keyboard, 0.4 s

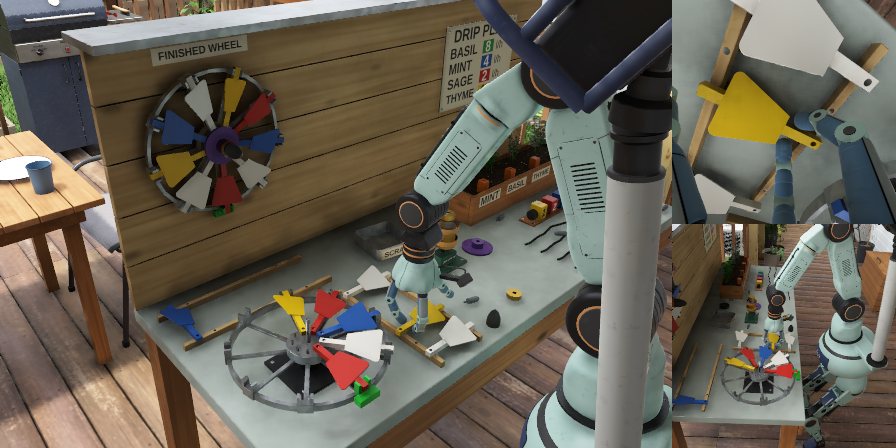R 156 729 913, 1 100 -1, -76 0 -65, 84, tips 0 -108 131, 18 10 147, -18 10 147. Base. Camera 1607, 0 49 87, 100 0 0

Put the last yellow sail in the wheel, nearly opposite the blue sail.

> f1 x10 index -9 -4 -1 middle 10 -5 0
